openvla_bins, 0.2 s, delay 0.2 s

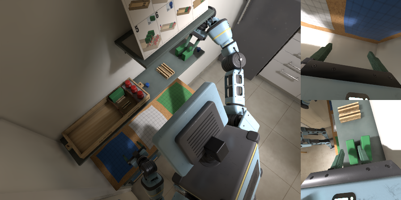R 246 -335 1066, -38 72 58, -69 -64 34, 42. L -123 323 1098, -56 -26 79, -70 65 -28, 110. Base. Camera 1978, -4 -44 -90

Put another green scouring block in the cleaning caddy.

127 133 135 128 128 128 88 128 128 128 128 128 128 255 128 128 128
